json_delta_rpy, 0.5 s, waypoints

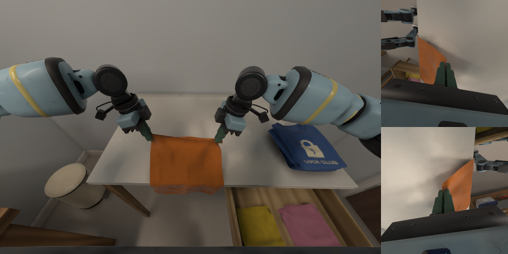R 490 -100 938, -6 24 -97, -100 0 7, 2. L 493 147 943, -9 -26 -96, 100 -1 -9, 2. Base. Head 0 46. Camera 202 0 1291, 70 0 -72, 0 -100 0

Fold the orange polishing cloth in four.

{"right": {"position": {"x": 55.9, "y": -0.2, "z": -27.1}, "rotation": {"roll": 0.0, "pitch": 1.3, "yaw": 0.3}, "grip": 0.05}, "left": {"position": {"x": 56.9, "y": 0.0, "z": -29.7}, "rotation": {"roll": -0.1, "pitch": 1.2, "yaw": -0.1}, "grip": 0.00}, "head": {"pan": -0.1, "tilt": 0.0}}
